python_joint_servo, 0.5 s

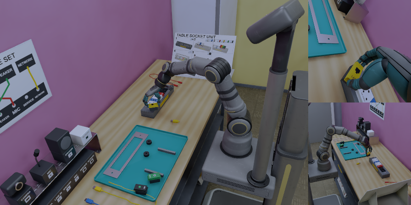R joints -13 17 -36 100 51 53 -79, 516 -54 106, -1 0 -100, 84 54 0, 44, tips 13 11 104, 18 67 105, 3 68 105. Torso joints 444. Base. Camera -57 965 900, 40 -73 -56, -90 -43 -10
arm.servo_j([-0.230, 0.298, -0.635, 1.743, 0.891, 0.930, -1.387])
arm.gripper.move(0.044)
arm.move_thumb(0.013, 0.011, 0.104)
arm.move_index(0.018, 0.067, 0.105)
arm.move_middle(0.003, 0.068, 0.105)
torso.move(0.444)
base.move(0.000, 0.000, 0.000)

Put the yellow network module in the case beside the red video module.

arm.servo_j([0.037, 0.563, -0.701, 1.432, 0.998, 0.965, -1.224])
arm.gripper.move(0.029)
arm.move_thumb(0.014, 0.027, 0.102)
arm.move_index(0.018, 0.057, 0.104)
arm.move_middle(0.003, 0.061, 0.104)
